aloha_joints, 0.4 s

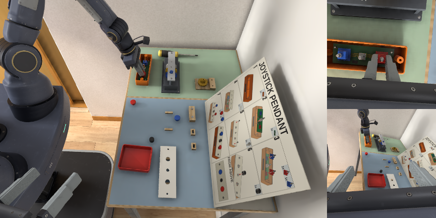R joints 35 -6 1 125 53 80 27, 330 -191 1121, 32 89 -32, 90 -18 40, 110. L joints 50 29 23 117 117 -17 21, 427 378 842, 35 -1 -94, -2 -100 1, 15. Torso joints 514. Base. Camera 543 -302 1524, -1 57 -82, 100 4 1
[0.868, 0.499, 0.396, 2.046, 2.046, -0.293, 0.363, 0.13, 0.606, -0.100, 0.010, 2.177, 0.919, 1.405, 0.472, 1.00, 0.514, 0.000, 0.000, 0.000]

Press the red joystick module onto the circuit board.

[0.829, 0.526, 0.338, 2.044, 1.986, -0.258, 0.422, 0.00, 0.606, -0.101, 0.011, 2.177, 0.919, 1.405, 0.473, 1.00, 0.513, 0.000, 0.000, 0.000]
